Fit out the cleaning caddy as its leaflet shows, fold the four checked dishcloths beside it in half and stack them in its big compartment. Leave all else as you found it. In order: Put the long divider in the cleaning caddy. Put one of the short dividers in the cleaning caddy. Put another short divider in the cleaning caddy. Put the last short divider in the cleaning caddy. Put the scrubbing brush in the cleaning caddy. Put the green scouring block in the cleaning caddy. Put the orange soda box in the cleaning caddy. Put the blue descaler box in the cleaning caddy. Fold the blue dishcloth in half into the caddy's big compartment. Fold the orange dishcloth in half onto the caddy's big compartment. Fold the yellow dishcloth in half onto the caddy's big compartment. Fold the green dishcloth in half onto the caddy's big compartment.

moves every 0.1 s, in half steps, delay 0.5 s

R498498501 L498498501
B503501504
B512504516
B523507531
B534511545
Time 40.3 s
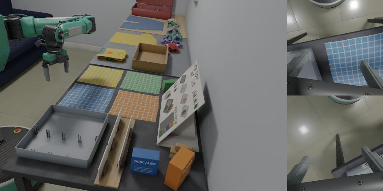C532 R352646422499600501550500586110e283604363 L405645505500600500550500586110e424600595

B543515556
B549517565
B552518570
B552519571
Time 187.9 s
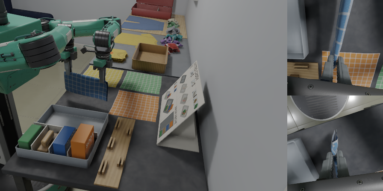C532 R417642511500600500527500596008e423575421 L462644499499600500528501596008e463598591

R493494468 L494492470
R493492459500498500500 L494490463500498500500
R494492453500496500500 L494490456500496500500
R493492444500496500500 L492490447
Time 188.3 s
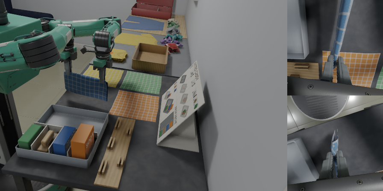C532 R417642509500600500527500596008e422575419 L462643497499600500528501596008e463598589

R491490438500496500500 L492492442500496500500
R492492435500496500500 L491492441
R493494437e464504435 L491494441499496498500
R493496437500496500500 L492494440499496498500
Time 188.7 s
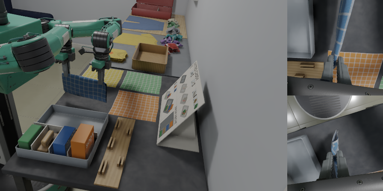C532 R416641500500600500524500597008e419575411 L461642489499600500526501597008e465597582

R493496437 L491496441500496500500
R492498435497496499500 L491498441500496500500e496492442
R493498437497496499500 L492498442499496498500
R491498438500496500500 L492496442499496498500
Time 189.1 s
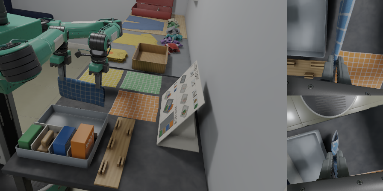C532 R414640486500600501522499598008e413576397 L460641476499600499523501597008e466596569

R491500438500496500500 L492496442
R493500437e444512444 L493498441500496500500
R493498437498496501500 L493498441
R493496437 L492496442499496498500
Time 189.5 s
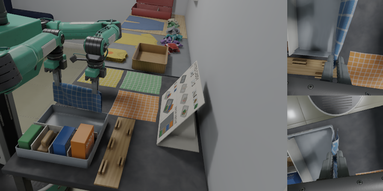C532 R413639474500600500519500598008e404579383 L458640464499600500521500598008e465594556

R494498439500496500500 L491496445499496498500
R494500446 L492498450
R494502453497498499500 L494500456500498500500e483494454
R494502463497498499500 L494502463e484498460
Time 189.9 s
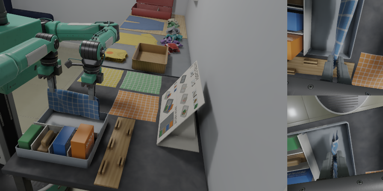C532 R411640458500600500516500599008e392582370 L457640450499600500518500598008e463594543

R494502470 L494502470e487506467
R497504478 L495504479497500499500e491504477
R497504485 L495504486e494504485
hold
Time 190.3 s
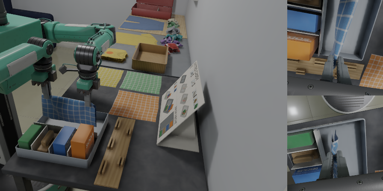C532 R410640446500600500514500599008e380586361 L456640438499600501515500599008e459593532

L498500501
R499498503
hold
R498498501
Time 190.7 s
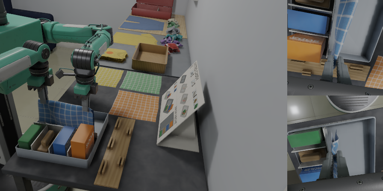C532 R409641442500600500514500599008e374589358 L455641434499600500515500599008e457593527

hold
hold
hold
hold
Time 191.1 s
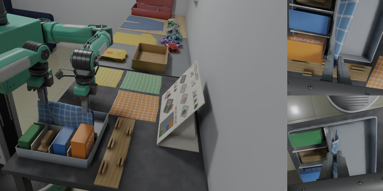C532 R410641441500600500514500599008e373589358 L455642434499600499515501599008e457594526

hold
R499498506 L499498506
hold
hold
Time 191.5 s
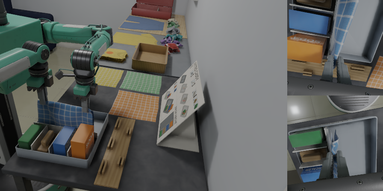C532 R409641441500600500514500599008e373589357 L455642434499600499515501599008e457594526

hold
hold
hold
R498502504 L499502503
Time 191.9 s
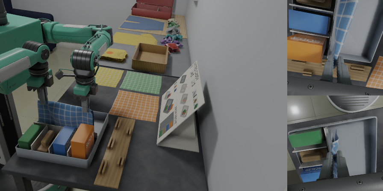C532 R410641442500600500514500599008e374589358 L455642434499600499515501599008e457594527

R497508502 L501506502
R496514501 L504512502
R496518501 L504518502
R497522499 L503524501
R497528499 L502528499
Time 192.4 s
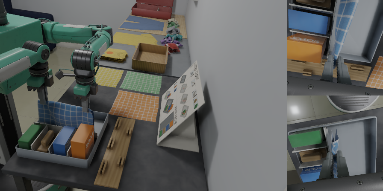C532 R410641442500600500514500599008e374589358 L455642434499600499515501599008e457594527

R496530498 L500530500
R498528497e495510496 L500530500
R499524498 L498526501
R498520501 L498522501
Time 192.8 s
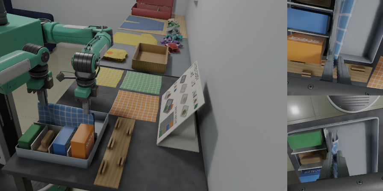C532 R409646441500600500514500599008e374591357 L456646434499600500515501599008e457596527

R498516501 L498516501
R498510501 L498510501
hold
hold
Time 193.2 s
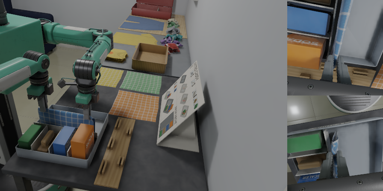C532 R409651440500600500514500599008e373594356 L456652433499600500515501599008e458600526

hold
hold
hold
hold
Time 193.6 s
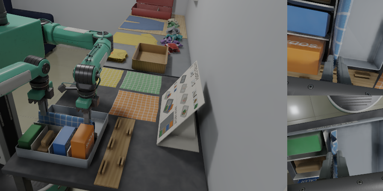C532 R409655440500600500514500599008e373595356 L456656433499600499515501599008e458602526

hold
R498496501 L498494501
R498492504 L498490504
R500492510 L500490510
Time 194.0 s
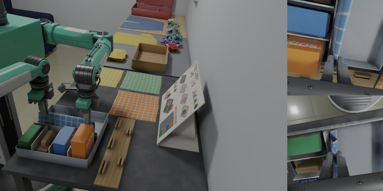C532 R409655440500600500514500599008e373595356 L456656433499600499515501599008e458602526

R500494514 L501494516
R502500520 L502502520
R502506523498500501500 L502506523498500501500e508498519
R502510523 L502510523e509502523
R500510522497500499500 L502508523497500499500
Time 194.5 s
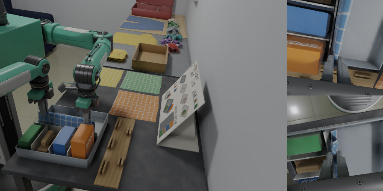C532 R409654440500600500514500599008e374595356 L456655433499600499515501599008e458601527

R500510522497500499500 L502510520496500501500
R500510522496500501500 L502510520496500501500
R502510523496500501500 L503512522496500501500
R502510523496500501500 L502510523496500501500
